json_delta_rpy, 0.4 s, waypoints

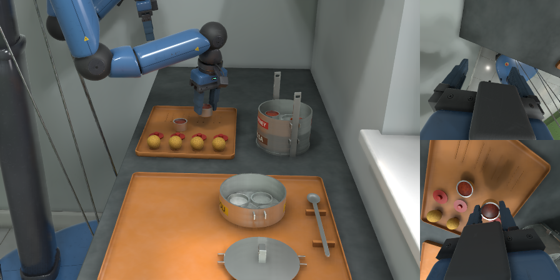R 447 -103 899, -7 15 -99, 89 46 1, 41. L 302 356 1002, 15 9 -99, 1 -100 -9, 94. Base. Camera 275 -1475 1494, 12 88 -45, 99 -13 0

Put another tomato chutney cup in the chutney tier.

{"right": {"position": {"x": 76.0, "y": -38.7, "z": 47.4}, "rotation": {"roll": 0.2, "pitch": 0.2, "yaw": -25.4}, "grip": 0.40}, "left": {"position": {"x": 0.2, "y": -0.1, "z": 0.0}}, "base": {"forward": 0.1, "left": -0.2, "turn_left": 0.0}}
